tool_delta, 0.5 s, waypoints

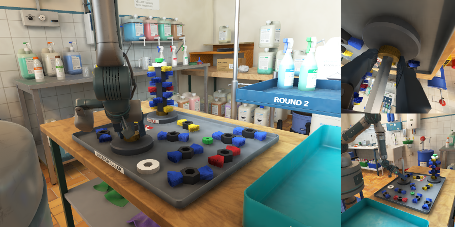R -159 250 673, -11 73 68, -99 0 -17, 49. Camera 303, -1 28 96, 100 4 0

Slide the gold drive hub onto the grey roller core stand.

R503500504499500499513
